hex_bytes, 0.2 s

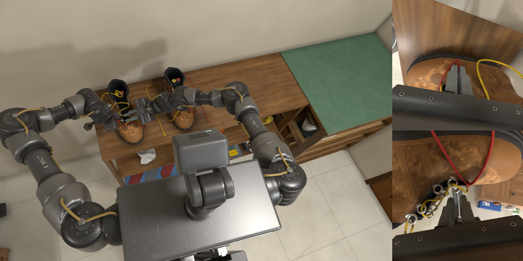R -203 1072 557, -84 53 -12, 36 37 -86, 14. L -267 1099 544, 3 96 29, -36 -26 90, 4. Base. Camera 1196, 9 90 43, 99 -10 0

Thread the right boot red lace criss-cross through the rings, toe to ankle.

82980482B80E7E17FFDE57C07FD80A800800800FEE800800800
